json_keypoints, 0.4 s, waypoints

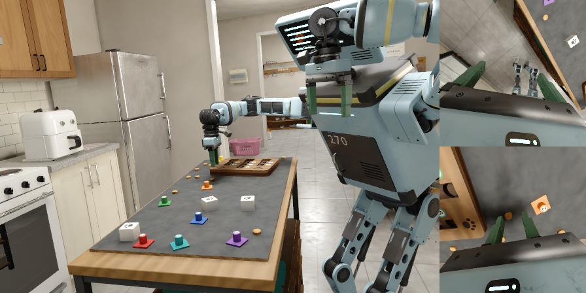R 485 -414 940, 0 0 -100, 64 77 0, 38. L 421 264 1188, 0 0 -100, 0 -100 0, 110. Base. Camera 980 917 1275, -36 -91 -18, -92 38 -10
{"right": {"points": [485.9, -414.4, 1060.4, 467.0, -436.1, 940.4, 503.9, -391.8, 940.4]}, "left": {"points": [421.1, 263.6, 1307.9, 421.3, 198.6, 1188.0, 421.1, 328.6, 1187.9]}, "base": [0.0, 0.0, 0.000]}

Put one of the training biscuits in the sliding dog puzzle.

{"right": {"points": [493.0, -447.2, 1024.7, 471.8, -467.3, 904.8, 513.4, -427.5, 904.6]}, "left": {"points": [421.2, 263.7, 1307.9, 421.4, 198.7, 1187.9, 421.2, 328.7, 1187.9]}}
